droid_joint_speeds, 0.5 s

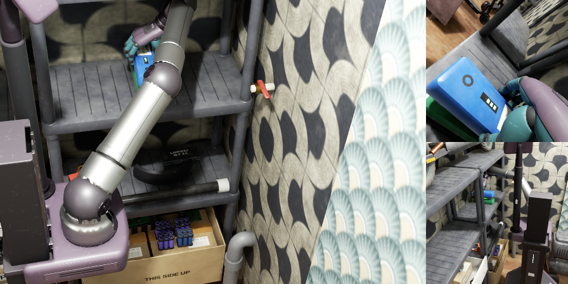R joints -42 60 51 34 -4 100 -110, 301 554 546, -1 18 -98, -100 -1 1, 60, tips 18 10 125, 21 85 125, 3 84 126, -13 84 122, -27 81 109. Torso joints 630. Camera 19 -1063 1706, 23 70 -67, 96 -25 7

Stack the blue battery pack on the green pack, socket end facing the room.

[0.00, 0.04, -0.01, 0.04, -0.02, -0.04, -0.09, 0.53, 0.000, 0.000, 0.000, 0.000, 0.000, 0.000, 0.000, 0.000, 0.000, 0.000, 0.000, 0.000, 0.000, 0.000, 0.000, 0.000]
